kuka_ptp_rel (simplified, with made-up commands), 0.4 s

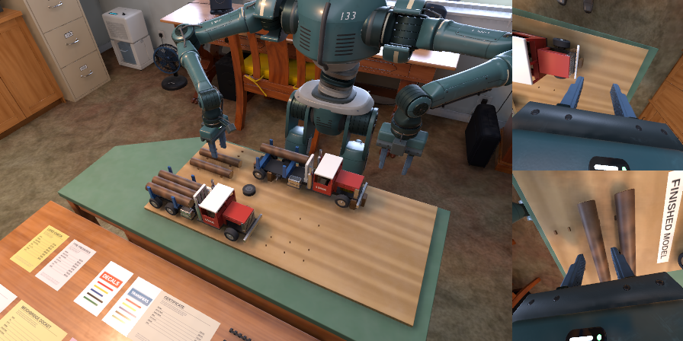R joints 67 60 -91 110 -108 74 -39, 399 -270 65, 0 1 -100, 100 2 0, 48. L joints 111 71 -120 123 -90 78 -129, 365 306 187, 0 0 -100, -1 100 0, 50. Torso joints 502. Base. Camera 1116 342 845, -61 -39 -69, -49 87 -6

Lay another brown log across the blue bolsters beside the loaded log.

R: PTP_REL {A1 -2.47, A2 -1.40, A3 -0.93, A4 -2.51, A5 -2.07, A6 -2.73, A7 -0.21}
